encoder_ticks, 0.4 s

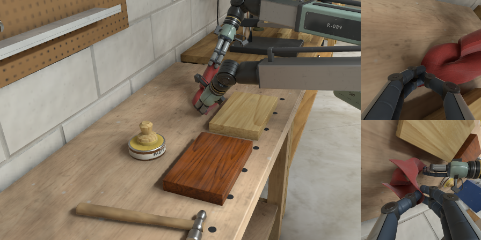R joints 63 94 124 41 -93 -130, 438 -582 144, 59 30 -75, 19 85 49, 0, tips 0 -7 145, 12 6 147, -12 4 147. L joints -49 82 263 28 -50 66, 520 -498 20, 10 -65 -75, -88 -41 24, 0, tips 0 3 143, 12 1 145, -12 3 144. Torso joints 664. Camera 969 613 615, -28 -84 -47, -94 34 -5
2767,3113,124,2520,990,570,0,0,-7,145,12,6,147,-12,4,147,1494,2986,263,2366,1483,2803,0,0,3,143,12,1,145,-12,3,144,664

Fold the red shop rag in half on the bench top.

2765,3124,109,2522,1009,437,0,0,7,139,12,-5,142,-12,-6,142,1494,2985,263,2366,1483,2803,0,0,-17,130,12,19,135,-12,18,136,664
